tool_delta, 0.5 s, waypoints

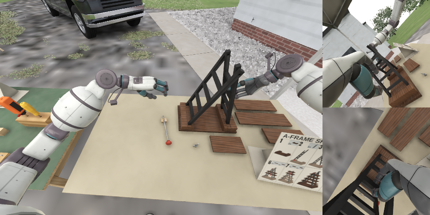R 397 462 511, -93 37 6, 37 92 11, 12, tips 22 42 153, 29 76 155, 6 73 154. L -11 429 446, 54 80 27, -84 54 6, 44, tips 21 -26 153, 30 -90 154, 6 -90 154. Base. Head 4 50. Camera 1472, 0 77 64, 100 0 0

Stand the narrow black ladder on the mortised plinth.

R499512501500500500488t502517494i500488496m500494497 L500500500t500500500i500501500m500501500 B500500500 E499500
